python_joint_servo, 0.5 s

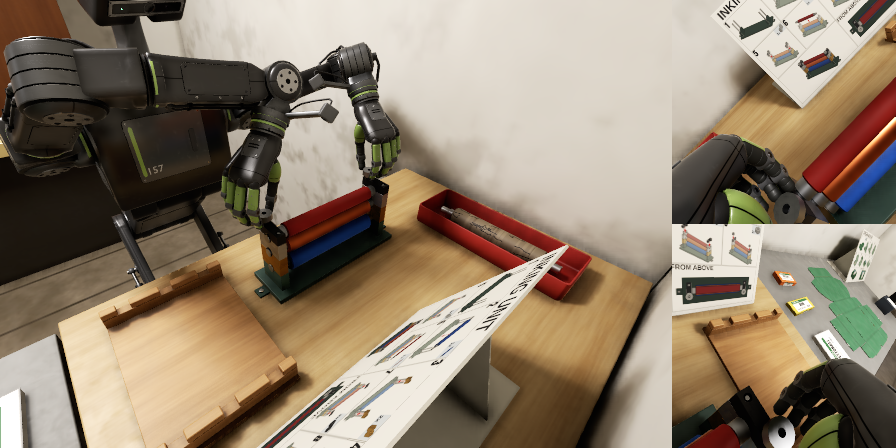R joints 122 -7 -101 80 -78 113 -38, 430 38 982, 0 0 -100, 43 -90 0, 29, tips 12 27 123, 22 73 125, 4 69 125, -13 68 121, -28 70 109. L joints 142 74 -120 118 93 -71 31, 431 307 987, -1 0 -100, -98 22 1, 29, tips 18 -27 124, 22 -72 126, 4 -71 125, -12 -66 122, -28 -67 110. Torso joints 285. Base. Camera 867 -193 1321, -59 55 -60, 67 74 3
right.servo_j([2.128, -0.118, -1.770, 1.389, -1.354, 1.969, -0.657])
right.gripper.move(0.029)
right.move_thumb(0.012, 0.027, 0.123)
right.move_index(0.022, 0.073, 0.125)
right.move_middle(0.004, 0.069, 0.125)
right.move_ring(-0.013, 0.068, 0.121)
right.move_little(-0.028, 0.070, 0.109)
left.servo_j([2.473, 1.295, -2.088, 2.063, 1.619, -1.233, 0.549])
left.gripper.move(0.029)
left.move_thumb(0.018, -0.027, 0.124)
left.move_index(0.022, -0.072, 0.126)
left.move_middle(0.004, -0.071, 0.125)
left.move_ring(-0.012, -0.066, 0.122)
left.move_little(-0.028, -0.067, 0.110)
torso.move(0.285)
base.move(0.000, 0.000, 0.000)

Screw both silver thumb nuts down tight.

right.servo_j([2.119, 0.210, -1.672, 1.853, -1.690, 1.523, -1.428])
right.gripper.move(0.033)
right.move_thumb(0.015, 0.022, 0.124)
right.move_index(0.021, 0.071, 0.125)
right.move_middle(0.004, 0.070, 0.125)
right.move_ring(-0.013, 0.070, 0.121)
right.move_little(-0.028, 0.074, 0.109)
left.servo_j([2.428, 0.960, -2.101, 2.076, 1.449, -1.701, 1.781])
left.gripper.move(0.033)
left.move_thumb(0.016, -0.023, 0.124)
left.move_index(0.021, -0.071, 0.126)
left.move_ring(-0.012, -0.072, 0.122)
left.move_little(-0.028, -0.073, 0.110)
base.move(0.000, 0.000, -0.001)
